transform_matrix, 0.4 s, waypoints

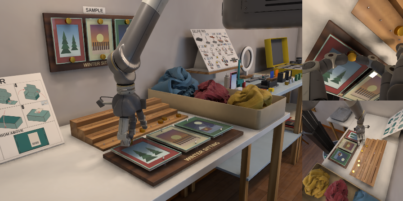R 508 2 46, 3 -6 -100, 34 -94 6, 17, tips 0 -23 157, 30 109 169, 0 18 159, -30 116 165. Camera 16 666 401, 50 -83 -25, -86 -51 -3
matrix: 0.941 0.337 0.026 0.508 0.338 -0.939 -0.056 0.002 0.006 0.061 -0.998 0.046; gripper: 0.017; thumb: 0.000 -0.023 0.157; index: 0.030 0.109 0.169; middle: 0.000 0.018 0.159; ring: -0.030 0.116 0.165

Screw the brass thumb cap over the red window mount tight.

matrix: 0.955 0.297 0.024 0.507 0.298 -0.953 -0.058 0.002 0.005 0.062 -0.998 0.043; gripper: 0.002; thumb: 0.000 -0.021 0.157; index: 0.030 0.115 0.165; middle: 0.000 0.013 0.158; ring: -0.030 0.119 0.162
